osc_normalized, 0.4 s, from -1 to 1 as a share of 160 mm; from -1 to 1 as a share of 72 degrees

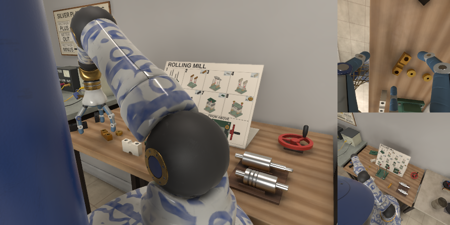R 325 546 58, 0 0 -100, 94 -35 0, 117, tips 0 -66 147, 58 33 147, -58 33 147. Base. Camera -167 -131 383, 77 54 -33, 56 -83 -4

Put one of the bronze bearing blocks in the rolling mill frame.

[0.001, 0.012, -0.191, 0.000, 0.000, 0.000, -0.19, 0.000, 0.047, 0.000, -0.083, -0.046, 0.000, 0.083, -0.051, 0.000, 0.000, 0.000, 0.000]
